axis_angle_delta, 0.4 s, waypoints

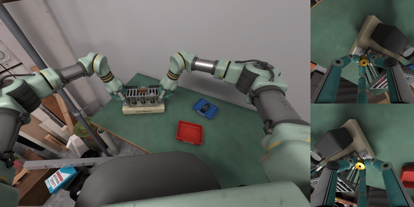R 567 -98 96, 1 29 -96, -89 -43 -14, 20, tips 0 -21 146, 12 7 146, -16 10 146. L 579 125 95, -2 -29 -96, 84 -53 15, 20, tips 0 20 146, 13 -8 146, -16 -10 146. Base. Head -6 50. Camera 95 -4 608, 64 -7 -77, -11 -99 0

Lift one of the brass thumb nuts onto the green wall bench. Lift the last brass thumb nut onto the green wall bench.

right position: -0.9 -2.7 -2.2; rotation: 0.46 0.88 -0.15 0.2; gripper: 0.5; thumb: 0.0 0.7 -0.2; index: -0.7 -0.5 -0.4; middle: 0.8 -0.5 -0.4
left position: -0.6 2.7 -2.2; rotation: 1.00 -0.05 -0.04 0.4; gripper: 0.5; thumb: 0.0 -0.8 -0.3; index: -0.9 0.5 -0.5; middle: 1.0 0.6 -0.5
base: 0.0 0.0 0.0
